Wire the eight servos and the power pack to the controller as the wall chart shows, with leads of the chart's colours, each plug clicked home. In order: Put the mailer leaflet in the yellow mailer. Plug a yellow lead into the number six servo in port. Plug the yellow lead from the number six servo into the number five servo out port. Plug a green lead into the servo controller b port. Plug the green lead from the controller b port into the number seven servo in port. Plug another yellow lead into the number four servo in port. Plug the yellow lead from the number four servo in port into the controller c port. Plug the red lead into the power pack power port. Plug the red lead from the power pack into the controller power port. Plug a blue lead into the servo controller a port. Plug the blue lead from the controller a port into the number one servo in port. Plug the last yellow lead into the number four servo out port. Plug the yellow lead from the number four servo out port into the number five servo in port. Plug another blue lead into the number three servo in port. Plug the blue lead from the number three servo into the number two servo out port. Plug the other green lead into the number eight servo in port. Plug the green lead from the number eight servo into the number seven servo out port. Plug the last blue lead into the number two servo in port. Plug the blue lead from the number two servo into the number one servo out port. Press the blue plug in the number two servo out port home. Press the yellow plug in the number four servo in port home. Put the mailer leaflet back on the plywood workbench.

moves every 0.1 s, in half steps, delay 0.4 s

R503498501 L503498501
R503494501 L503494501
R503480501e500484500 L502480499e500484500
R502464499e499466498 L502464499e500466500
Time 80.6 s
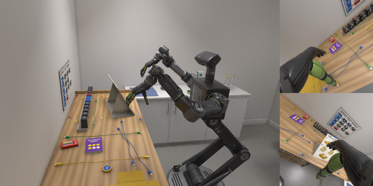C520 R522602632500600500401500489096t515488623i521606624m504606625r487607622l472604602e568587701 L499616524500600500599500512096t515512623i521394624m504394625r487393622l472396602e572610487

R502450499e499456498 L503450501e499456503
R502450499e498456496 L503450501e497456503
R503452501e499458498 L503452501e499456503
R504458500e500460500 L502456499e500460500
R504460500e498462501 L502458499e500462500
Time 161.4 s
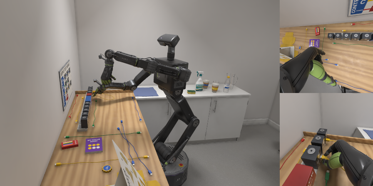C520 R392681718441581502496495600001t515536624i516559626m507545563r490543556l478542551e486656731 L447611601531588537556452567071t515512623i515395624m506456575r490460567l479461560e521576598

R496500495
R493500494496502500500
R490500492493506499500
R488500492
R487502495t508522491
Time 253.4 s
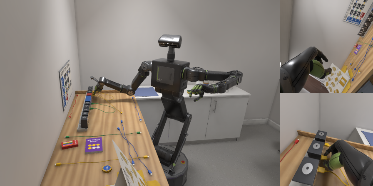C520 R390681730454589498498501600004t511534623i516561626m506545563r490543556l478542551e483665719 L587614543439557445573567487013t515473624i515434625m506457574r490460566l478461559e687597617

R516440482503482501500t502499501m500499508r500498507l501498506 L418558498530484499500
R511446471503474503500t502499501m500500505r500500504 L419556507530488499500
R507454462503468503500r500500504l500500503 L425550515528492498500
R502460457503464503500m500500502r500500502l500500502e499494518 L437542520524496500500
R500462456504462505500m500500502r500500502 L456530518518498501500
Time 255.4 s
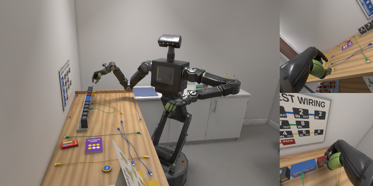C520 R401636692466586463412485545007t515531625i515563626m507543574r490540566l479539560e477656731 L548643542451582471574556537013t515473624i515433625m506457574r490460566l478461559e664603576

R532464454504464505500
R535466457506462504500
R540470462508462503500
R545472464507462501500
R548472467507462501500
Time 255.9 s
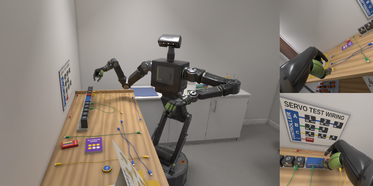C520 R408628680475587458403480516007t515531625i515563626m507543574r490540566l479539560e472652731 L548643542451583471574556537013t515473624i515433625m506457574r490460566l478461559e664603576

R551472468507462501500e480472509
R551474468508462503500e482462524
R551474468506462504500e482458524
R551474468505464502500
R551474468505464502500
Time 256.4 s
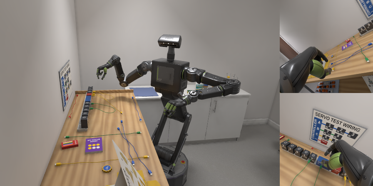C520 R420619668488590458406477477007t515531625i515563626m507543574r490540566l479539560e465645732 L548643542451583471574556537013t515473624i515433625m506457574r490460566l478461559e664603576

R546476472506466504500
R539478475505470502500
R529484482503480501500
R519490489501488502500
hold
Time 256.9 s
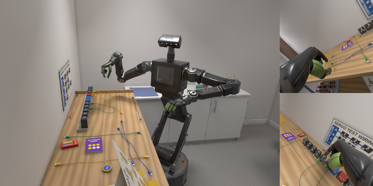C520 R434612659499592461420476445007t515531625i515563626m507543574r490540566l479539560e460635735 L548643543451583471574556537013t515473624i515433625m506457574r490460566l478461559e664603576

R503498501500498500500
R501498502
hold
hold
hold
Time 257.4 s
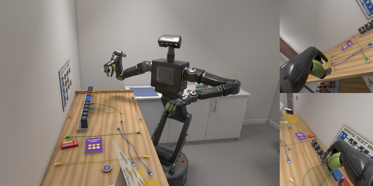C520 R440609655502593464429476434007t515531625i515563626m507543574r490540566l479539560e458631735 L548643542451583471574556537013t515473624i515433625m506457574r490460566l478461559e664603576

R503498501
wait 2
L503498501
hold
L501498502
B500499496
B498497485
B496495469
B494492453
B492490441
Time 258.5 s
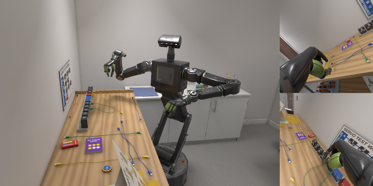C520 R440609655503593464429476434007t515531625i515563626m507543574r490540566l479539560e458631735 L548643543451583471574556537013t515473624i515433625m506457574r490460566l478461559e663603575

L500496504 B491488433
B490488430
B491488432
B492490439
B493491448
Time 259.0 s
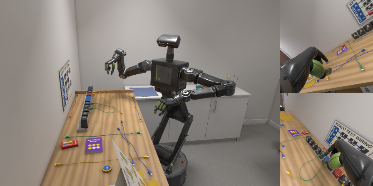C520 R438609680497593464419476446007t515531625i515563626m507543574r490540566l479539560e469631760 L527643552447583479579556525013t515473624i515433625m506457574r490460566l478461559e643603566

B495493462
B497496478
hold
hold
hold
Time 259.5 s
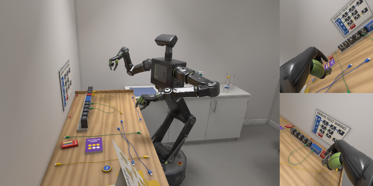C520 R440609715490593465410476464007t515531625i515563626m507543574r490540566l479539560e486631782 L501643571444583490582556508013t515473624i515433625m506457574r490460566l478461559e621603560

hold
hold
hold
L495504509502500499500
L489510518507498497500
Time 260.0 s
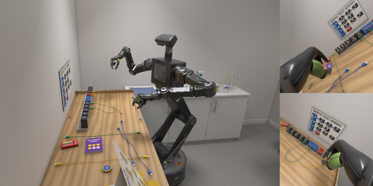C520 R442609721488593466409476467007t515531625i515563626m507543574r490540566l479539560e490631787 L497643575444583493582556505013t515473624i515433625m506457574r490460566l478461559e616603560

L476522538513496494500
L463532554517496490500
L455542569523494487500
L451546580526492486500
L452546586528492485500e399540496
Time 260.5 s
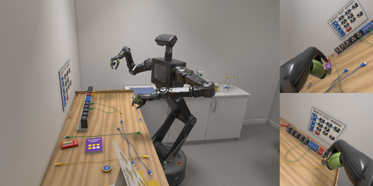C520 R442609721488593466409476467007t515531625i515563626m507543574r490540566l479539560e489631787 L496644577445583494583555507013t515473624i515433625m506457574r490460566l478461559e614604559

L454544587528490485500e398538503
L458540590526490484500
L460540594526490484500
L463536596526488484500
L467536595526488484500
